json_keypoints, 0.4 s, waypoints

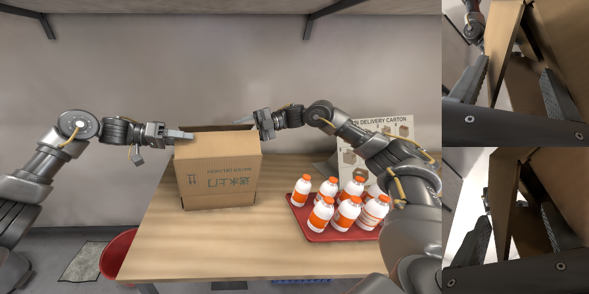R 560 -286 271, 23 95 -22, -45 -10 -89, 59. L 567 -107 272, -23 -95 -21, 69 -1 -72, 61. Base. Head -23 31. Camera 130 -34 509, 79 -33 -52, -39 -92 0
{"right": {"points": [533.1, -399.5, 297.8, 578.3, -281.9, 306.2, 542.4, -289.6, 236.3]}, "left": {"points": [594.8, 7.1, 297.7, 595.1, -107.1, 243.1, 539.0, -106.5, 301.1]}, "base": [0.0, 0.0, 0.000], "head": [-0.401, 0.549]}

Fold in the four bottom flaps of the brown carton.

{"right": {"points": [536.6, -445.1, 321.4, 594.1, -330.4, 328.6, 533.3, -332.6, 259.5]}, "left": {"points": [597.4, 52.4, 320.3, 610.1, -63.1, 260.5, 530.8, -59.9, 327.3]}, "base": [0.0, 0.0, 0.001], "head": [-0.399, 0.550]}
